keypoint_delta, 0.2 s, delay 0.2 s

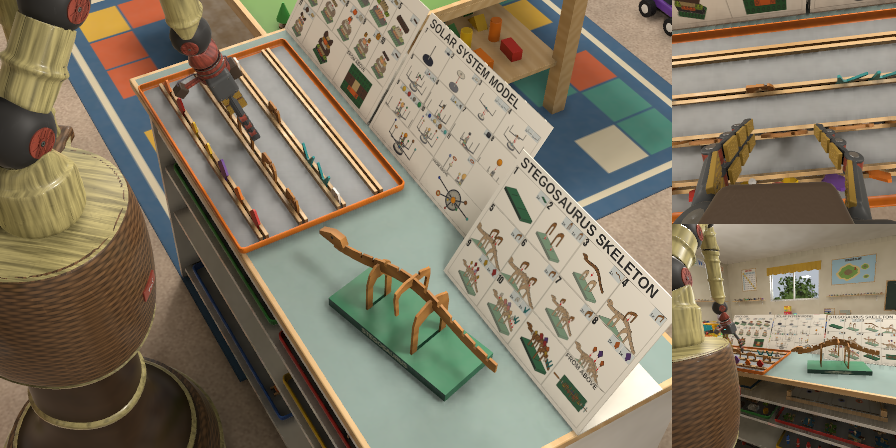R -211 1390 1582, 30 94 16, 43 2 -90, 95. Camera 1466, -1 74 67, 100 1 0

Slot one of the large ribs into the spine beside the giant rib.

R500518499500500502500501502
